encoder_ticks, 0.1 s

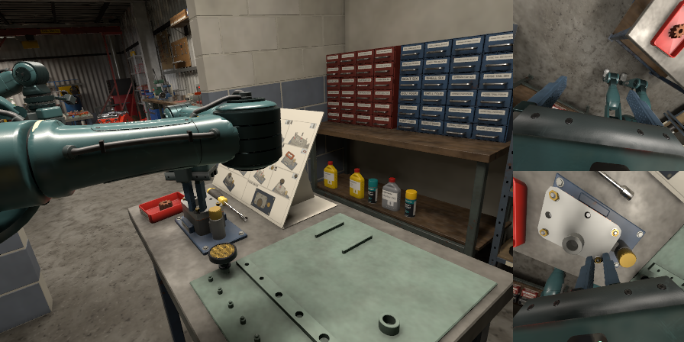R joints 86 36 -90 105 -94 89 -130, 436 -118 82, 0 0 -100, 35 -94 0, 17. L joints 101 77 -79 125 105 -106 50, 337 319 214, 0 0 -100, 0 -100 0, 110. Torso joints 404. Base. Camera 11 -631 376, 75 57 -33, 58 -81 -10
3028,2453,1028,3247,981,3059,565,17,3194,2922,1148,3465,3238,842,2618,110,404,0,0,2048

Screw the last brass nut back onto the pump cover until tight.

3031,2449,1026,3243,987,3063,319,17,3194,2922,1147,3465,3238,842,2618,110,404,0,0,2048
